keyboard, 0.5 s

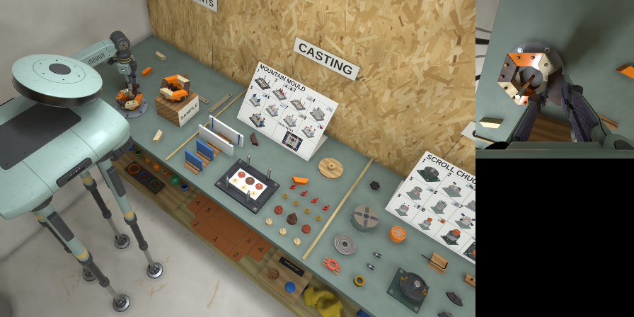R -466 1210 1323, 0 100 0, 14 0 99, 23. Base. Camera 1318, 4 81 59, 100 -5 0

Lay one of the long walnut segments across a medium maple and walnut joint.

> f9 x9
